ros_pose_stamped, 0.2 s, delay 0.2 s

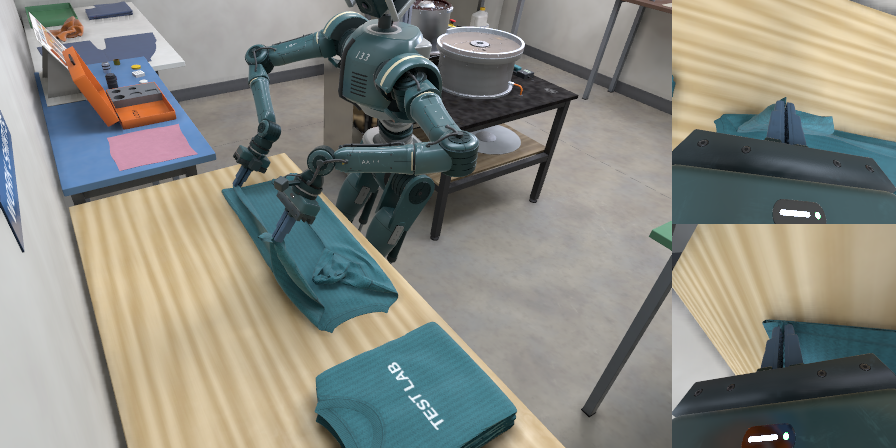R 488 -87 830, 59 5 -81, -81 -6 -59, 5. L 491 437 1006, 55 7 -83, 13 -99 0, 2. Base. Camera 718 1329 1751, -30 -73 -61, -93 37 2
right_pose: {position: {x: 0.4879, y: -0.0873, z: 0.8296}, orientation: {x: -0.698, y: 0.645, z: -0.208, w: 0.230}}
right_gripper: {position: 0.0046}
left_pose: {position: {x: 0.4913, y: 0.4370, z: 1.0055}, orientation: {x: -0.955, y: -0.065, z: -0.287, w: 0.019}}
left_gripper: {position: 0.0023}
base: {forward: 0.0000, left: 0.0000, turn_left: 0.000}

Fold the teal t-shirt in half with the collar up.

right_pose: {position: {x: 0.4878, y: -0.0875, z: 0.8297}, orientation: {x: -0.698, y: 0.645, z: -0.208, w: 0.230}}
right_gripper: {position: 0.0065}
left_pose: {position: {x: 0.4807, y: 0.4354, z: 1.0024}, orientation: {x: -0.952, y: -0.065, z: -0.298, w: 0.020}}
left_gripper: {position: 0.0000}
base: {forward: -0.0001, left: -0.0002, turn_left: 0.000}
